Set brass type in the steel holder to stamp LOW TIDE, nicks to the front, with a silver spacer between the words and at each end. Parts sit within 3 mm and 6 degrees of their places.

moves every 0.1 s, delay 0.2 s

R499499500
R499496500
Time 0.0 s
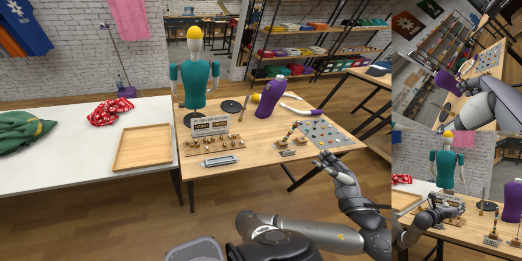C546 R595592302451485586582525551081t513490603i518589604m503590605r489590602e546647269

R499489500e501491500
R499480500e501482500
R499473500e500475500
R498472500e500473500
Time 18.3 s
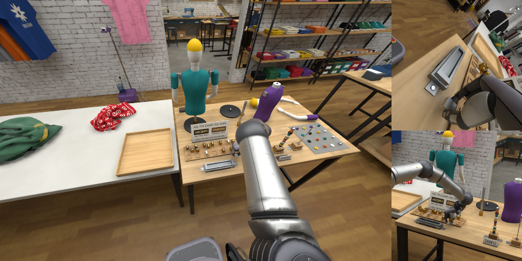C546 R561666354500600500401500488007t513525604i513552606m506537553r492535548e543581313

R503510500m500501499r499501499
R500505499
hold
hold
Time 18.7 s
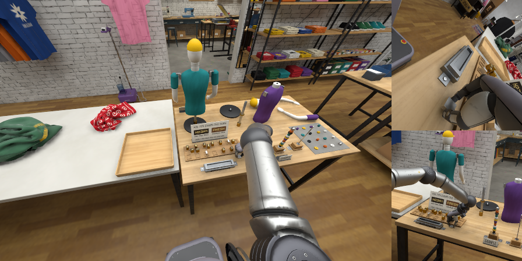C546 R563670354500600500401500485007t513525604i513552606m506538553r491536547e546586312

Rt502513496i503486495
Rt501505499i501495499
Rt500499500i500501500
Rt500498500i499502500
Rt500497500i499504500
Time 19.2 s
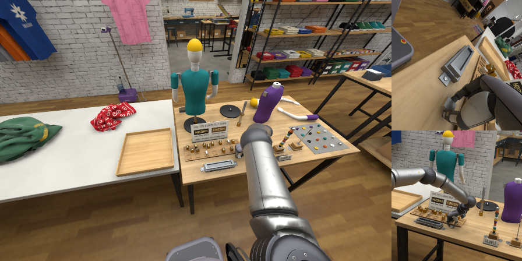C546 R563670354500600500401500486009t513524605i513552606m506538552r491536547e546586312

Rt500497500i500505500
Rt500494500i500509500m500501503r500499504
Rt500497500i500509500m500499506
Rm500499505r500499504
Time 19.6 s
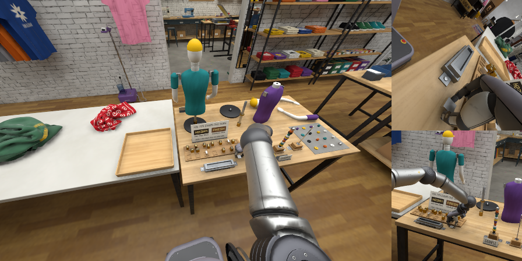C546 R563670354500600500401500486014t513521605i513556605m506538552r491536547e546586312

Ri500504500m499498506r500499504
R500499499501499500500r501499504
R500499498504499501500m500499504r501499504
R500499497509500501500
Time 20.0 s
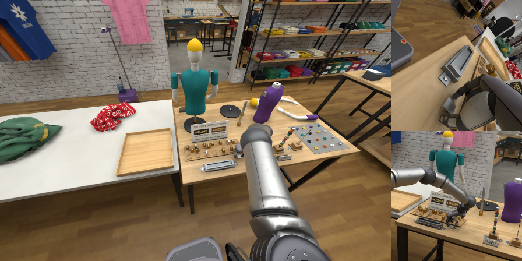C546 R563670354500600500401500486019t513518605i513563605m505537559r491535552e546586312

R500499496514500502500i500499500
R500499495519500503500i500498500
R500500493521500503500i500497500
R500500493523500503500
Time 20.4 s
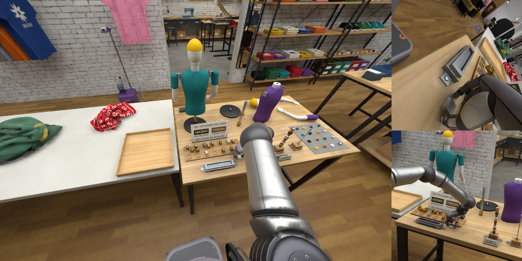C546 R563670354498599511401500485019t513518605i513563605m506536562r492534555e545581313

R500501493523500503500t500502500
R501501493523499503500t501506499i501495499m500500499r500500499
R501501494523499503500t500505499m500500498r500500498
R501502494523499503500i500496499m500500497
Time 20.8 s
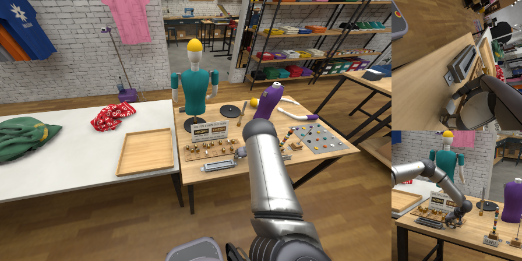C546 R563670353494593537401500485017t512519605i513561605m506536562r492534555e547575312

R500502495522499503500t500501500r500500497
R500502495519500503500t500495501i499504501m500500502r500500502
R500501496515500503500m500500502
R500501497512500502500t500494501i499505501
